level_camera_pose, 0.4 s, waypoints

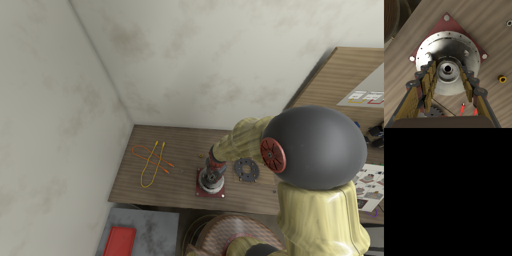R 112 839 265, 0 100 -1, -66 1 75, 43. Base. Camera 973, 0 82 57, 100 0 0
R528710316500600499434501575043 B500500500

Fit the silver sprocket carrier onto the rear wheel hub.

R528709316500600499434501575056
